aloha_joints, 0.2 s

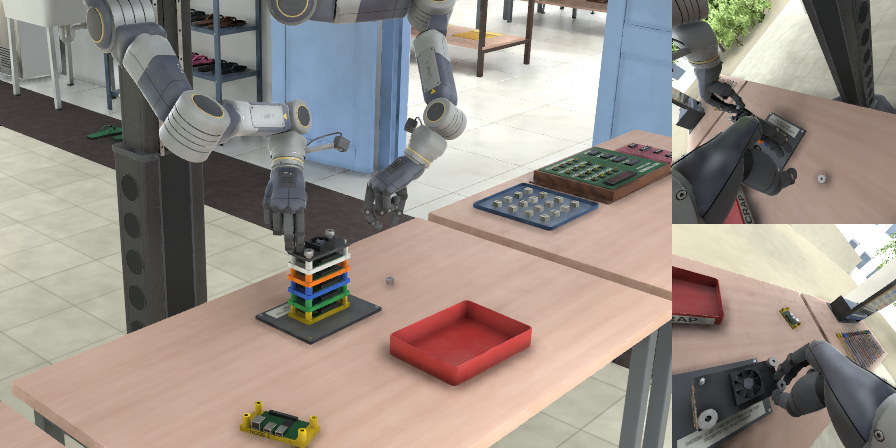R joints 7 63 -111 100 39 -109 147, 363 -49 960, 0 0 -100, 69 -72 1, 12, tips 15 32 124, 24 58 126, 6 60 126, -10 40 66, -21 39 59. L joints 49 84 -127 84 -47 55 73, 381 189 946, 0 0 -100, 45 89 0, 22, tips 15 -28 124, 24 -65 125, 6 -65 125, -10 -40 66, -22 -39 60. Torso joints 735. Base. Camera 1619 -1250 1686, -64 67 -37, 72 69 1
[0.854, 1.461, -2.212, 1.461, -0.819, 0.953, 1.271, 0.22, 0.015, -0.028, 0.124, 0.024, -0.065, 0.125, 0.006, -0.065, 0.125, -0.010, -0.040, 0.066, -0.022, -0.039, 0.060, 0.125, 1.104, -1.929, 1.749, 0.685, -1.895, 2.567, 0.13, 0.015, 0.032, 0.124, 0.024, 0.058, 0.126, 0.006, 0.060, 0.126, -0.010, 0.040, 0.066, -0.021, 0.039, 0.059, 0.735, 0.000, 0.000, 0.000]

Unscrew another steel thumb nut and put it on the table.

[0.854, 1.461, -2.212, 1.462, -0.819, 0.952, 1.272, 0.22, 0.015, -0.028, 0.124, 0.024, -0.065, 0.125, 0.006, -0.065, 0.125, -0.010, -0.040, 0.066, -0.022, -0.040, 0.059, 0.152, 1.126, -1.972, 1.792, 0.650, -1.844, 2.514, 0.00, 0.016, 0.048, 0.120, 0.023, 0.053, 0.124, 0.006, 0.053, 0.123, -0.009, 0.040, 0.063, -0.021, 0.039, 0.056, 0.735, 0.000, 0.000, 0.000]
